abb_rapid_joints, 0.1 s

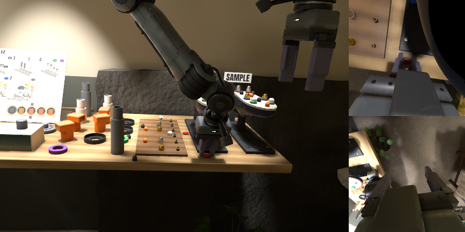R joints 20 -6 -16 82 0 -103 17, 525 -101 285, 0 0 -100, 0 -100 0, 94. L joints 22 -9 -36 27 29 -61 101, 423 164 19, 0 41 -91, 100 0 0, 23. Torso joints 710. Base. Camera 239 -600 345, 10 96 -27, 99 -8 6
T_ROB_R: MoveAbsJ [19.5,-5.8,-15.6,82.3,-0.4,-102.6,16.9], vmax, fine, tool0;
T_ROB_R: g_MoveTo 94.0;
T_ROB_L: MoveAbsJ [21.8,-9.0,-36.0,27.0,29.5,-61.5,101.4], vmax, fine, tool0;
T_ROB_L: g_MoveTo 22.6;
Set_torso [709.8];
Set_base [0.0,0.0,0.0];

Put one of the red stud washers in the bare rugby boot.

T_ROB_L: MoveAbsJ [21.8,-9.0,-36.1,27.1,29.5,-61.5,101.4], vmax, fine, tool0;
T_ROB_L: g_MoveTo 17.8;
